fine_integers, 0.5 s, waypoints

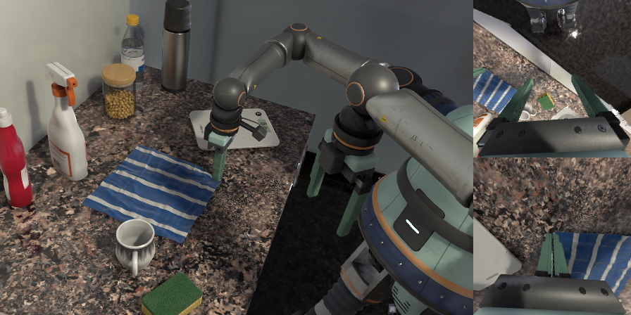R 366 -375 923, 1 1 -100, 75 67 1, 2. L 346 -26 1148, 0 0 -100, 0 100 0, 80. Camera 777 367 1684, -40 -66 -64, -90 42 13
36644,-37460,92335,12817,28656,202,207,34622,-2635,114784,0,31413,-7,8000

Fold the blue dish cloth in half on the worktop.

38884,-38261,94592,12831,28681,235,295,34642,-2672,114775,6,31421,3,8000
